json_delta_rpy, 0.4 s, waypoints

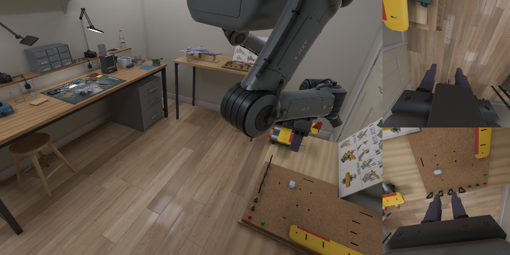R 164 -198 1068, 0 0 -100, -85 -52 0, 27. L 564 274 990, 0 0 -100, -53 85 0, 48. Base. Camera -459 -547 1534, 41 73 -55, 87 -49 1

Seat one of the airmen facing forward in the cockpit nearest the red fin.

{"right": {"position": {"x": -71.0, "y": 0.8, "z": -17.3}}, "left": {"position": {"x": 0.5, "y": -0.2, "z": 0.2}, "rotation": {"roll": 0.0, "pitch": -0.1, "yaw": 0.0}}, "base": {"forward": 0.0, "left": 0.1, "turn_left": 0.0}}
